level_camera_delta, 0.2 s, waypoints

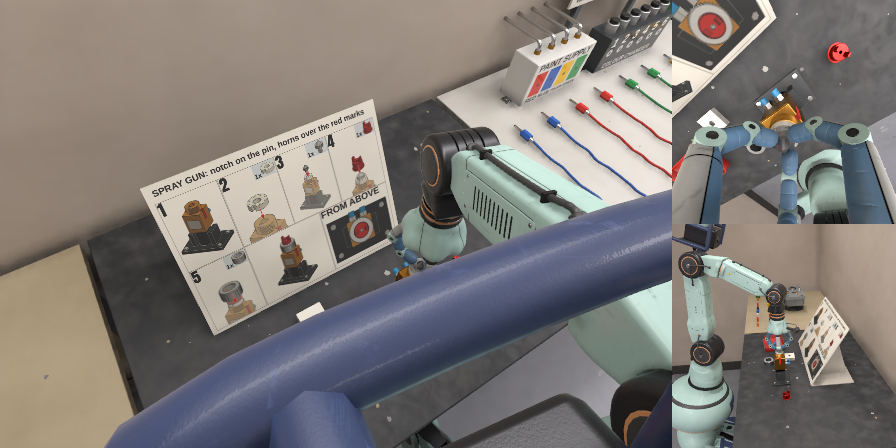R 154 623 352, 0 100 0, 81 0 -59, 18, tips 0 -16 132, 17 3 133, -11 13 133. Camera 772, 2 82 57, 100 -2 0

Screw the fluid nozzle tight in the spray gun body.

R500500500500501500485t500507496i485497491m510490491
